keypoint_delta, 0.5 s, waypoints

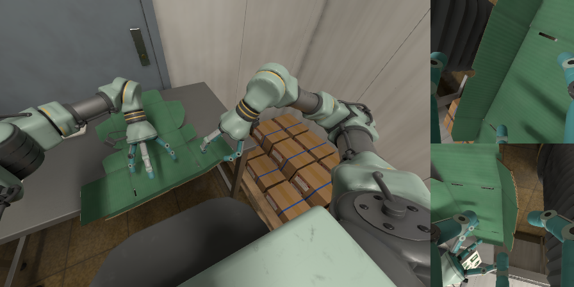R 2 380 318, -50 87 -5, 4 -4 -100, 73, tips 0 -45 147, 38 22 146, -38 23 147. L -207 435 287, 23 80 -55, -95 30 3, 142, tips 0 82 146, 71 -41 147, -70 -41 147. Base. Camera 527, 0 75 67, 100 0 0

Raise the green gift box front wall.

R500500500500501505500500496t500500500i500500500m500500500 L484506522514491475510479495t500500500i499501500m500500500 B500500500
